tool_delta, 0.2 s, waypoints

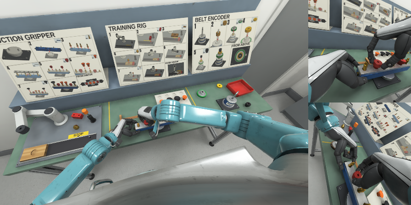R -38 531 260, 0 100 0, -76 0 66, 21, tips 15 29 124, 21 65 125, 4 64 125. L -86 570 248, 76 62 20, 25 0 -97, 17, tips 14 -26 124, 14 -70 125, 6 -45 63. Base. Head -14 54. Camera 615, 0 81 58, 100 0 0

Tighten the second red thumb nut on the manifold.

R500500501500499553485t502511497i500492498m500498499 L500500500500500500485t503465485i507536484m500500500 B500500500
